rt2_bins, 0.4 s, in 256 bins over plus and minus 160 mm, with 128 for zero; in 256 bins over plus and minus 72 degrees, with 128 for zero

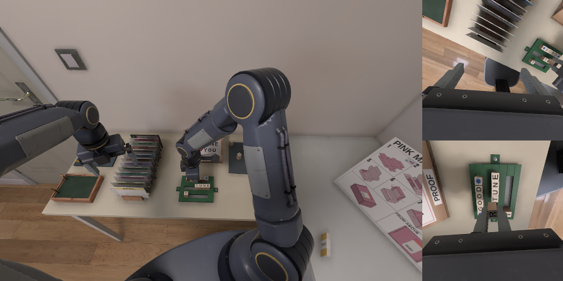R 410 -82 105, -1 -1 -100, -96 27 0, 16. L 444 166 275, 0 0 -100, 0 -100 0, 110. Base. Camera 46 -25 776, 61 -22 -76, -34 -94 0

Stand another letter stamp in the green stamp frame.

0 129 140 103 129 128 121 255 128 128 128 128 128 128 0 128 128 128
